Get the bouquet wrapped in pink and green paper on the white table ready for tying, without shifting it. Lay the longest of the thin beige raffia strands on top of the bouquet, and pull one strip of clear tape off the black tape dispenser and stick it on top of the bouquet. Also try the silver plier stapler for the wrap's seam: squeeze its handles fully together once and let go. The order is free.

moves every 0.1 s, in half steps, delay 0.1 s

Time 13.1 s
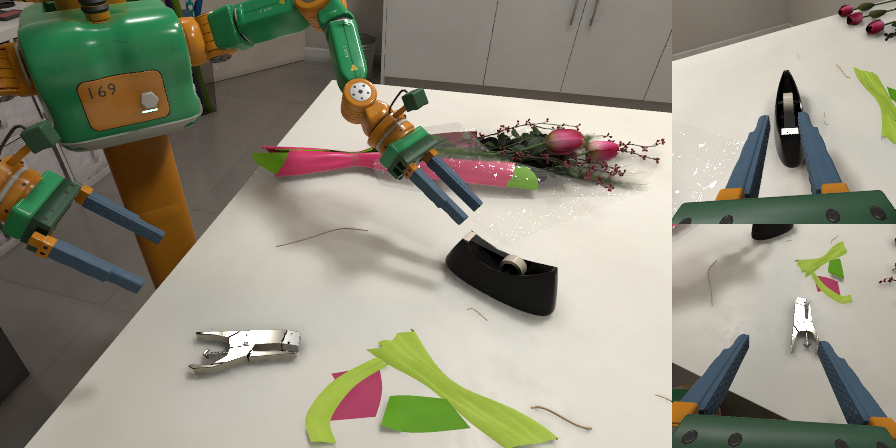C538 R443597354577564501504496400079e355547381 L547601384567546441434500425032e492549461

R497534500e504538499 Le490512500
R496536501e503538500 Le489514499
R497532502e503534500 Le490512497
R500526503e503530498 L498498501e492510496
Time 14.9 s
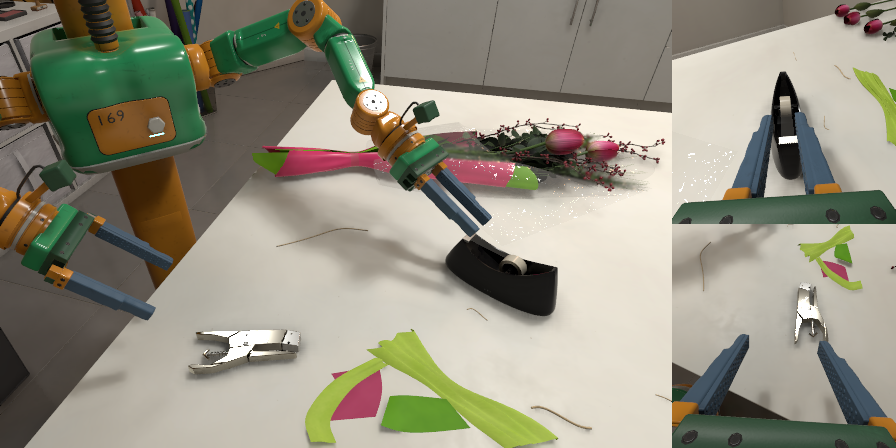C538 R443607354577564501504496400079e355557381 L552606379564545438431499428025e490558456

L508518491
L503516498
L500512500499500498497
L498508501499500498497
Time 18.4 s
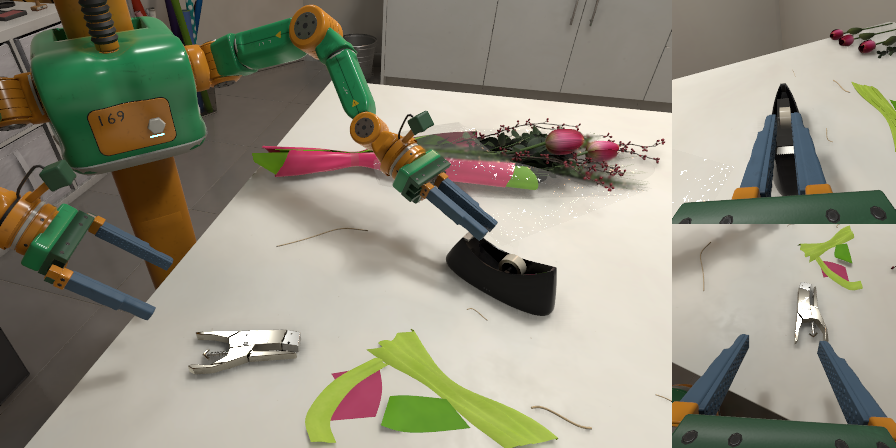C538 R443607354577564501504496400079e355557381 L553605378568531434430500429016e490559456

hold
R497500502
L497496502
L495490507500498500500
L496482514500496500500
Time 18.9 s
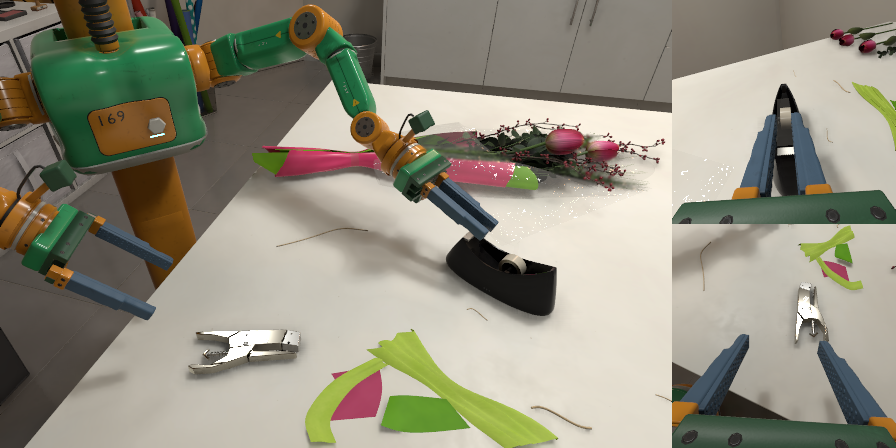C538 R443607354577564501504496400079e355557381 L553604378568532434430500428016e490558456

L497470528501492502500e498478520
L496460544501486504500e499472534
L494460561501482504500e496468544
L495466575502478503500e496472554
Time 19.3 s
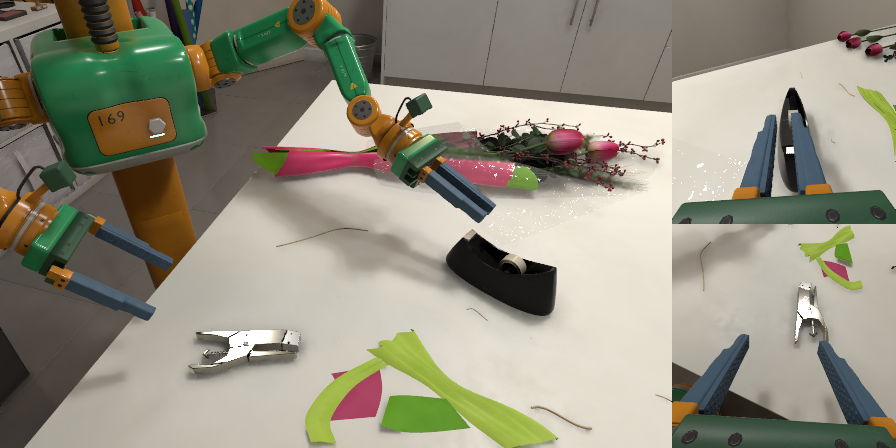C538 R443607354577564501504496400079e355557381 L552598385572534439436499424016e489552464

L495480591504476505500e499480560
L495492601505474506500e494484558
L494498606503472508500
L494502609503470508500
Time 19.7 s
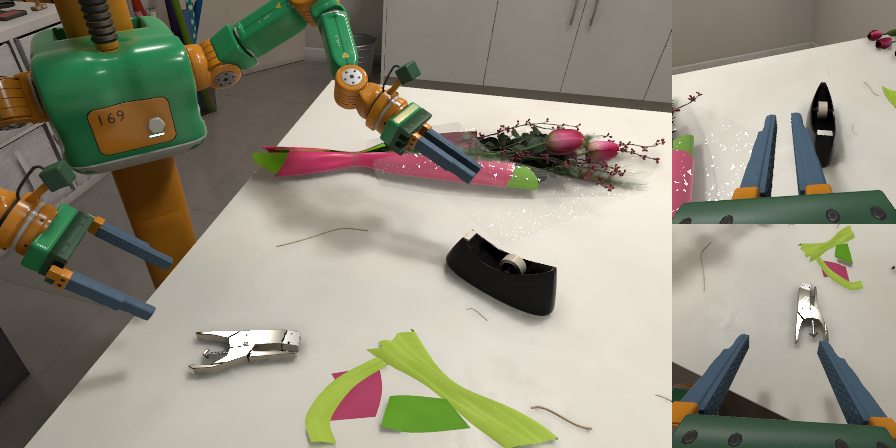C538 R443607354577564501504497400079e355557381 L551594404579538452449498414016e488548478

L495502611505470506500
L495502611506470508500
L495500611506470508500
L494500609505470506500
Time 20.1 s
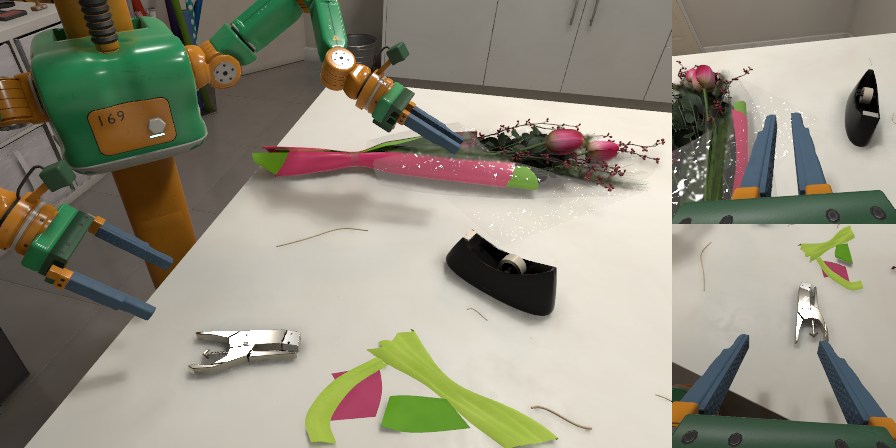C538 R443607354577564501504497400079e355557381 L550595427585543469467497406016e483545490

L492508600505472506500
L495514588507476505500
L497526564505482503500
L497536541502488503500
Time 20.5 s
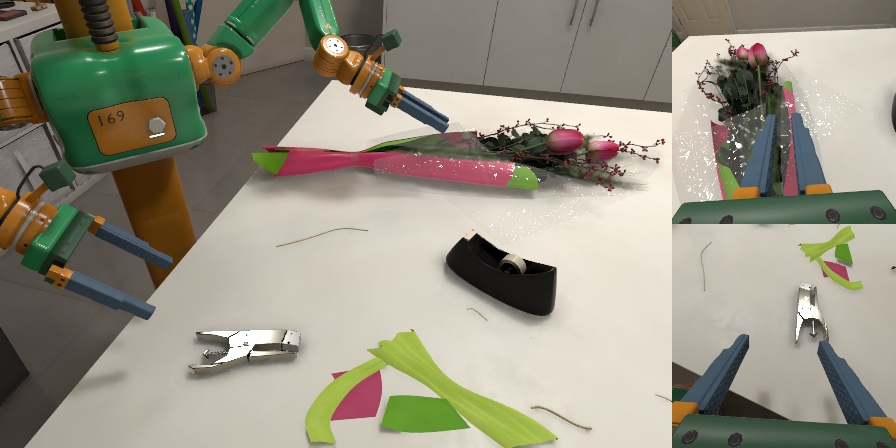C538 R443607354577564501504496400079e355557381 L548597447587547485484499401016e479543496

L494540522501492502500
L495538509
L492532503
L491524502
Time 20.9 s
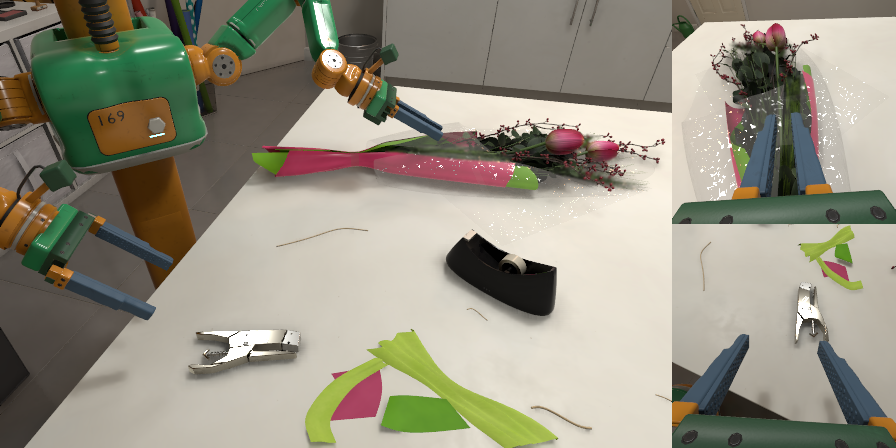C538 R443607354577564501504496400079e355557381 L548606450587548490488500401016e482548496

L492518503
L495514504
L496510501
L496506501
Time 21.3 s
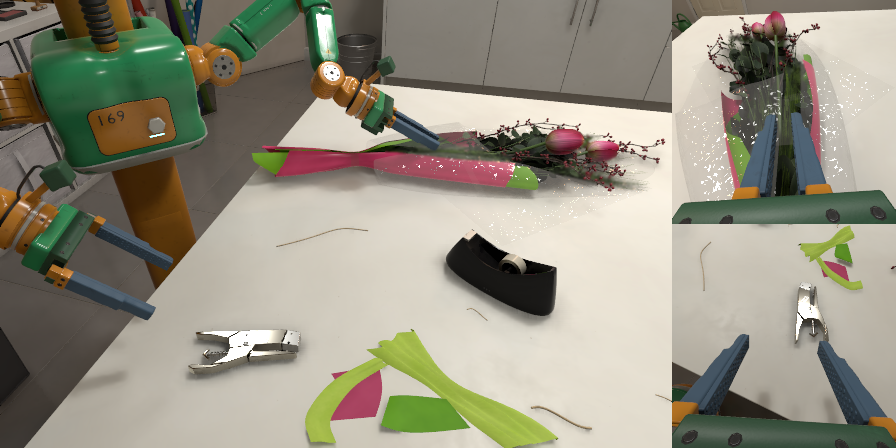C538 R443607354577564501504496400079e355557381 L547610450587548490488500401016e484550496

hold
hold
hold
hold
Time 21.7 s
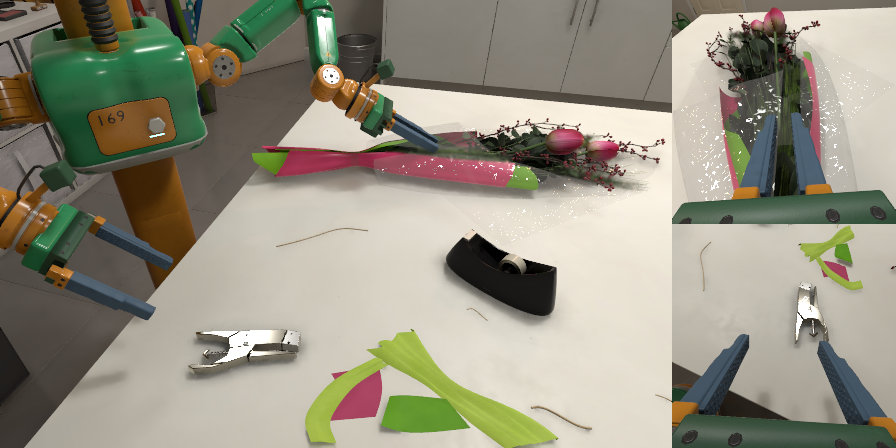C538 R443607354577564501504496400079e355557381 L547610450587548489488500401016e484550496

hold
hold
L498500501500500500511
hold
hold
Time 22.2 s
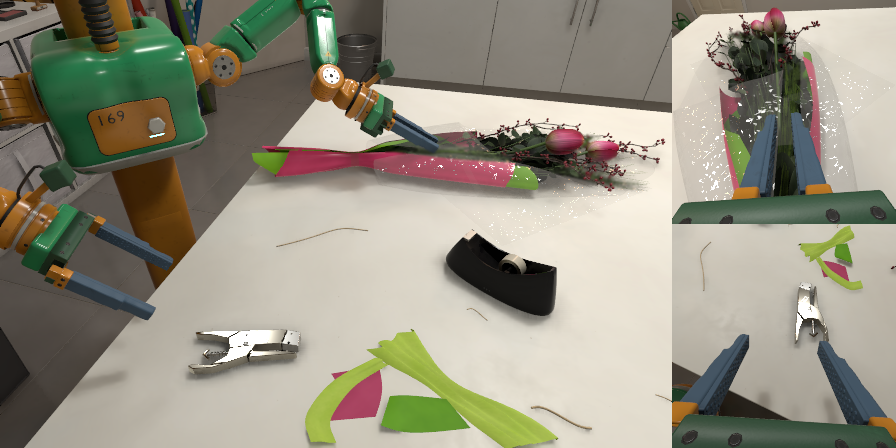C538 R443607354577564501504496400079e355557381 L547610450587548489488500401026e484550495

hold
L498494501
L501484502
L507482499500500500493
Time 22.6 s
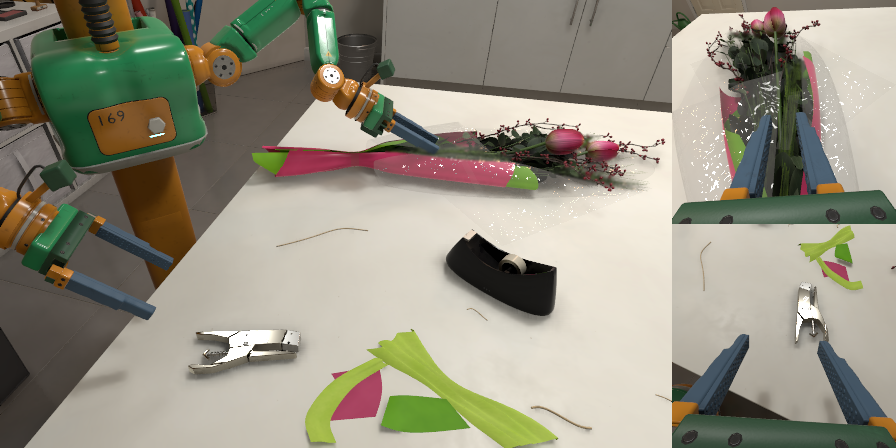C538 R443607354577564501504496400079e355557381 L547610450587548490488500401027e483549496

L513486497
L512494499500500500493
L506504501
L498510501499500498495
